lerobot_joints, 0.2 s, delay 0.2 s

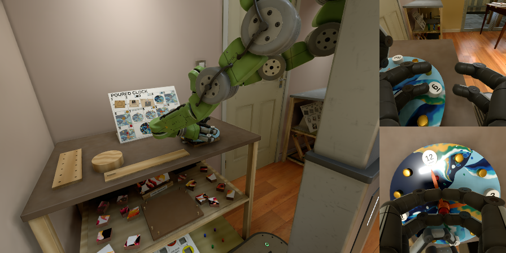R joints -36 4 47 41 143 106 -71, 482 81 907, 9 0 -100, -27 -96 -3, 0, tips 18 -7 130, 18 6 130, -18 8 123, -18 -7 123. L joints 22 -19 54 27 110 -132 11, 359 80 908, -9 -95 -29, -99 10 -3, 30, tips 18 23 131, 18 -23 131, -18 -27 132, -18 23 131. Torso joints 844. Base. Camera -230 537 1211, 81 -47 -34, -51 -86 -5
{"right_j1.pos": -36.4, "right_j2.pos": 3.7, "right_j3.pos": 47.4, "right_j4.pos": 40.5, "right_j5.pos": 143.4, "right_j6.pos": 105.7, "right_j7.pos": -71.3, "right_grip.pos": 0, "right_thumb_x.pos": 18.4, "right_thumb_y.pos": -6.8, "right_thumb_z.pos": 130.0, "right_index_x.pos": 18.4, "right_index_y.pos": 6.2, "right_index_z.pos": 130.0, "right_middle_x.pos": -18.4, "right_middle_y.pos": 8.3, "right_middle_z.pos": 122.8, "right_ring_x.pos": -18.4, "right_ring_y.pos": -6.6, "right_ring_z.pos": 122.9, "left_j1.pos": 22.0, "left_j2.pos": -19.0, "left_j3.pos": 54.3, "left_j4.pos": 27.1, "left_j5.pos": 109.9, "left_j6.pos": -132.2, "left_j7.pos": 11.4, "left_grip.pos": 24, "left_thumb_x.pos": 18.2, "left_thumb_y.pos": 23.3, "left_thumb_z.pos": 131.0, "left_index_x.pos": 18.4, "left_index_y.pos": -22.8, "left_index_z.pos": 130.6, "left_middle_x.pos": -18.4, "left_middle_y.pos": -27.4, "left_middle_z.pos": 132.3, "left_ring_x.pos": -18.4, "left_ring_y.pos": 22.9, "left_ring_z.pos": 130.5, "t1.pos": 844.0, "forward.pos": 0.0, "left.pos": 0.0, "turn_left.pos": 0.0}

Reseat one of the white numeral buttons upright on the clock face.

{"right_j1.pos": -36.9, "right_j2.pos": 4.1, "right_j3.pos": 44.4, "right_j4.pos": 39.9, "right_j5.pos": 143.6, "right_j6.pos": 102.0, "right_j7.pos": -68.8, "right_grip.pos": 0, "right_thumb_x.pos": 18.4, "right_thumb_y.pos": -4.8, "right_thumb_z.pos": 129.2, "right_index_x.pos": 18.4, "right_index_y.pos": 3.5, "right_index_z.pos": 129.2, "right_middle_x.pos": -18.4, "right_middle_y.pos": 4.2, "right_middle_z.pos": 129.3, "right_ring_x.pos": -18.4, "right_ring_y.pos": -3.7, "right_ring_z.pos": 129.6, "left_j1.pos": 20.4, "left_j2.pos": -14.9, "left_j3.pos": 51.7, "left_j4.pos": 25.0, "left_j5.pos": 109.2, "left_j6.pos": -130.6, "left_j7.pos": 11.8, "left_grip.pos": 24, "left_thumb_x.pos": 18.2, "left_thumb_y.pos": 22.9, "left_thumb_z.pos": 131.3, "left_index_x.pos": 18.4, "left_index_y.pos": -22.9, "left_index_z.pos": 130.3, "left_middle_x.pos": -18.4, "left_middle_y.pos": 3.8, "left_middle_z.pos": 113.3, "left_ring_x.pos": -18.4, "left_ring_y.pos": 23.0, "left_ring_z.pos": 130.4, "t1.pos": 842.4, "forward.pos": 0.0, "left.pos": 0.0, "turn_left.pos": 0.0}
